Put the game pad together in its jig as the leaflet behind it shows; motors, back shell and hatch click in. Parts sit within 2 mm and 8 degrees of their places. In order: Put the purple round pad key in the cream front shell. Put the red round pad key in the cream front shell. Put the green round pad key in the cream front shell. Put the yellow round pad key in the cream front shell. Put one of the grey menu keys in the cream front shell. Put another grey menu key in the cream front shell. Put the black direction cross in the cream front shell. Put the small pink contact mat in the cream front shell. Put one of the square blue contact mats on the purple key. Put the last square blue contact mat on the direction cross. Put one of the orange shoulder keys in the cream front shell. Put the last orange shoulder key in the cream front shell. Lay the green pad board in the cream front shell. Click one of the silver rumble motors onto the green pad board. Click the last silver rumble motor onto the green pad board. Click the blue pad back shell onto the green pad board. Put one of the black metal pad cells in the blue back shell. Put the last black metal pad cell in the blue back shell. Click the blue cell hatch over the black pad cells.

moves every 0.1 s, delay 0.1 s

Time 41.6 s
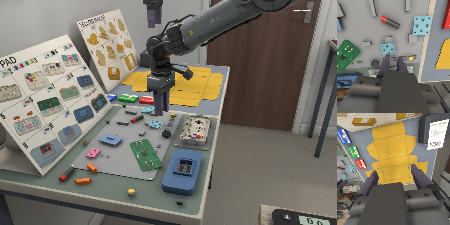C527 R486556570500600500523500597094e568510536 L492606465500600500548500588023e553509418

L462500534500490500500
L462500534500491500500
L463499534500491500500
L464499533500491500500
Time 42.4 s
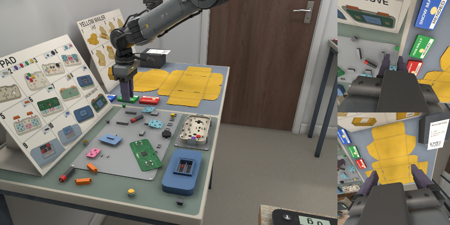C527 R486555570500600500523500597094e568510536 L463606491501600500525500597023e526509443

L498504501500499501500
hold
L500501500500500500500
hold
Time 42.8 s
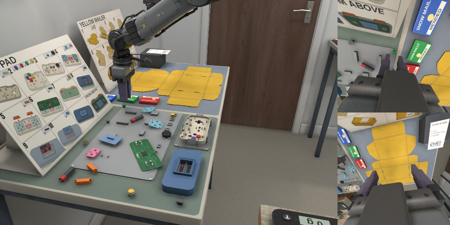C527 R486556570500600500523500597094e568510536 L461608492500600500523500597023e524508445

hold
hold
hold
L500503500
L501507500
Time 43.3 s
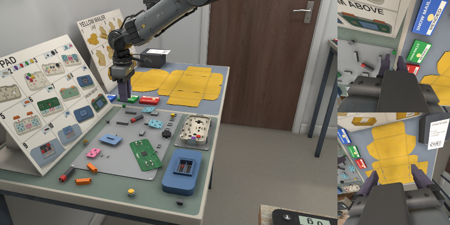C527 R486556570500600500523500597094e568510536 L461608492500600500523500597023e524508445

L500510501
L500510501
L500509501
L500507500
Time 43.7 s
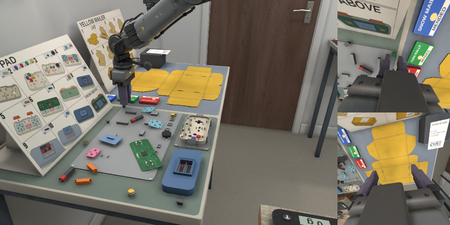C527 R486556570500600500523500597094e568510536 L461612493500600500524500597023e521507447

L500505500
L500503499
hold
hold
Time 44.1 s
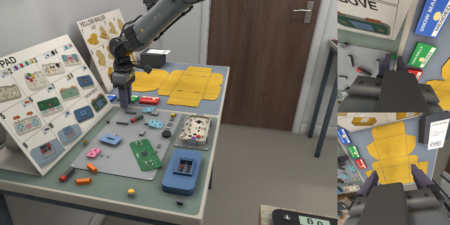C527 R486556570500600500523500597094e568510536 L461614493500600500523500597023e520507448

L500500500500500500497
hold
hold
L500500500500500500497
hold
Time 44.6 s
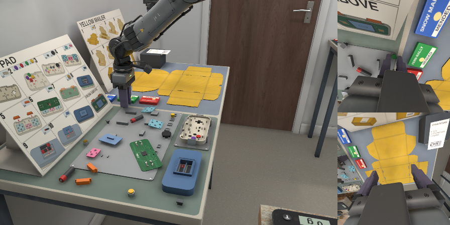C527 R486556570500600500523500597094e568510536 L461614492500600500523500597017e520507448

L500500500500500500497
hold
L500500500500500500497
hold
hold
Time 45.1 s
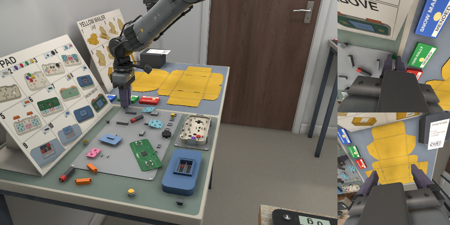C527 R486556570500600500523500597094e568510536 L461614492500600500523500597013e520507448

hold
L500500500500500500497
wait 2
L500497500
L501492500
L501487499
L502485498500501500500
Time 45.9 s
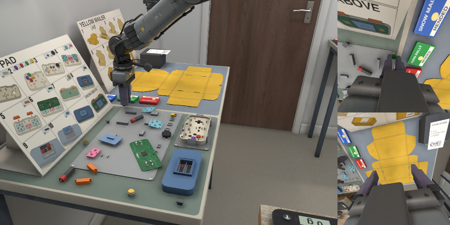C527 R486556570500600500523500597094e567510536 L462612492500600500524500597013e521507447

L507485493500502500500
L514486486500503500500
L524492477500505500500
L530497470500507500500
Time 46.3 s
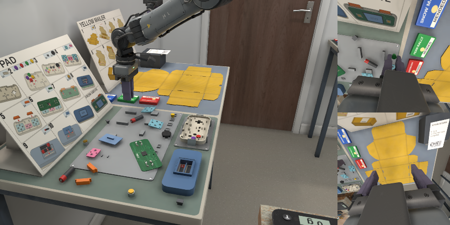C527 R486555570500600500523500597094e567510536 L468605486500600500528500596013e532510437

L535499466500507500500
L536500465500507500500
L537501464500508500500
L536501464500508500500
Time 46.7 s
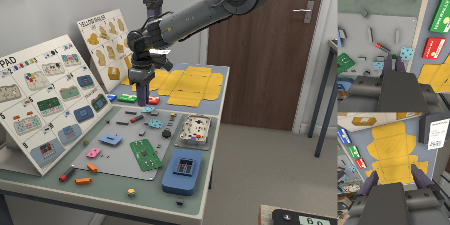C527 R486556570500600500523500597094e567510536 L482605473500600500538500593013e545511426

L536500464500508500500
L536500465500508499500
L536501464500508499500
L536501465500508500500
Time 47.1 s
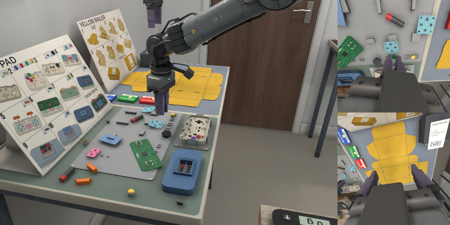C527 R486556570500600500523500597094e567510536 L500605455500600500551499586013e564505409

L536500465500508500500
L535500466500507500500
L530502470500506500500
L524505476500505500500
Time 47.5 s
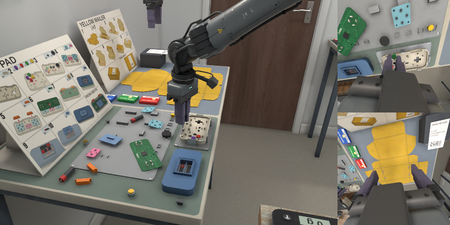C527 R486556570500600500523500597094e567510536 L515605440500600500560500580013e575497398

L514506485500503500500
L508507493500502500500
L503507498
L501506500
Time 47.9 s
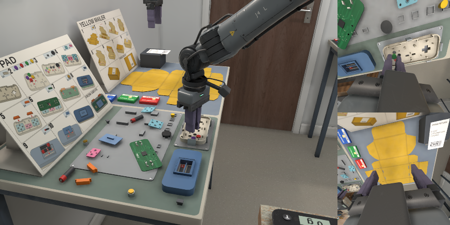C527 R486556570500600500523500597094e567510536 L519608436500600501563500578013e576495395

L500504501
L499503500
hold
L500501500
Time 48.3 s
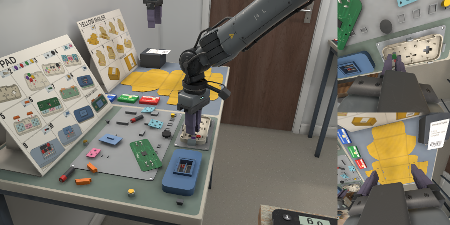C527 R486556570500600500523500597094e568510536 L519610436500600500563500578013e575495396

hold
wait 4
L499501500
L499502500
L500502501
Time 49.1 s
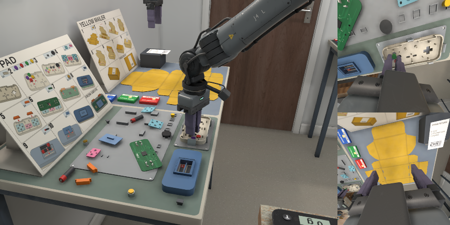C527 R486556570500600500523500597094e568510536 L519610436500600500563500578013e575495396

L500503501
L500504500
L500504500
L501504500
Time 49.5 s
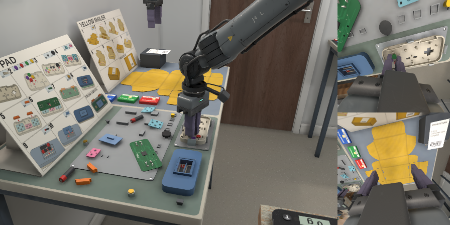C527 R486556570500600500523500597094e568510536 L519612436500600500563500578013e574496397

L500503500
hold
hold
hold
L500500500500500500504
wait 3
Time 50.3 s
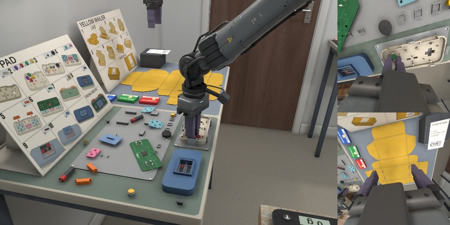C527 R486556570500600500523500597094e568510536 L519613436500600500563500578013e574497397

hold
hold
hold
L500497500
L500493500
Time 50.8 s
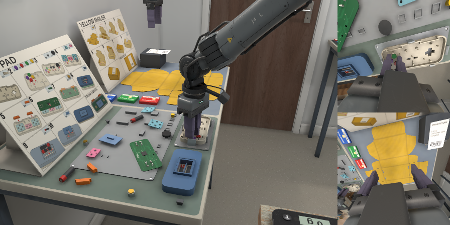C527 R486556570500600500523500597094e568510536 L519612436500600500563500578017e574496397

L499489501
L498487505500498500500
L495489514500495500500
L492492523500492500500
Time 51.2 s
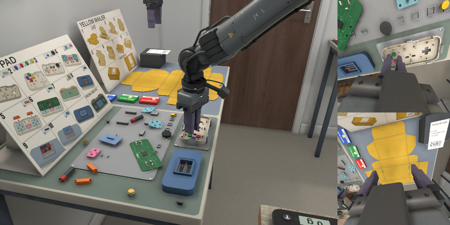C527 R486556570500600500523500597094e568510536 L519608437500600500562500579017e575495396

L488496531500490500500
L486499537500488500506
L485500540500487500500
L485500540500487500500
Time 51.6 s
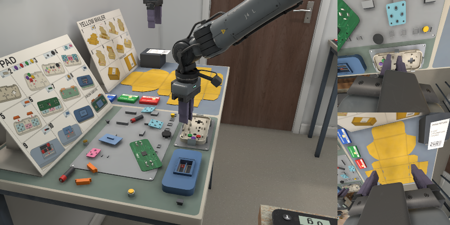C527 R486556570500600500523500597094e568510536 L514606450500600501549500587017e573500404

L485500538499487500500
L486500536499488500500
L489502530500490500500
L492503522500493500500
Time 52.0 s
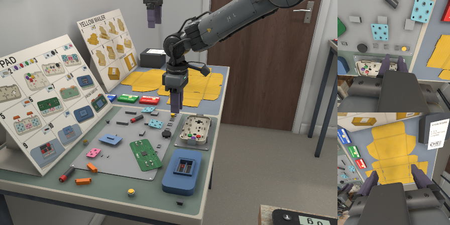C527 R486555570500600500523500597094e568510536 L506606469500600500529500596023e563506418

L496504512500496500500
L498504505500498500500
hold
L499501500
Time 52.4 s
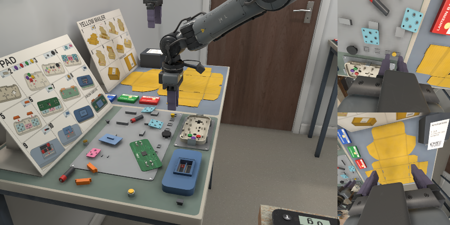C527 R486556570500600500523500597094e568510536 L505608474500600500524500597023e561507421

hold
L500500500
hold
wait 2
L500504500
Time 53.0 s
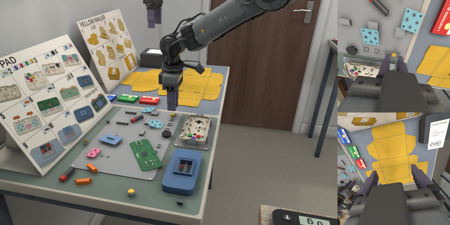C527 R486556570500600500523500597094e568510536 L505608474500600500524500597023e561507422

L500508501
L500509501
L501509501
L501509500
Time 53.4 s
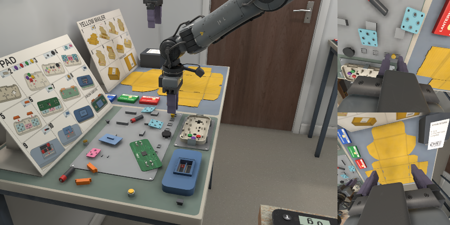C527 R486556570500600500523500597094e568510536 L505611474500600500524500597023e561508423

L500508500
L500505500
L500502500
L500501500
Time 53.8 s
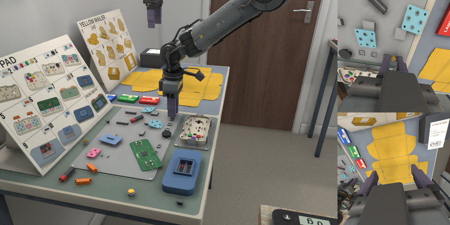C527 R486556570500600500523500597094e568510536 L505614474500600500524500597023e560508425

hold
hold
L500500500500500500497
hold
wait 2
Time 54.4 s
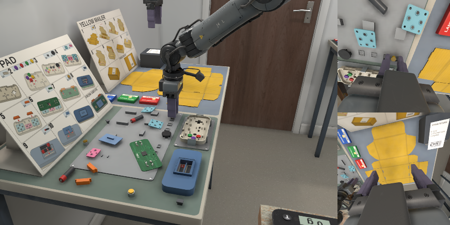C527 R486556570500600500523500597094e568510536 L505614474500600500524500597021e559508425

L500500500500500500497
hold
L500500500500500500497
hold
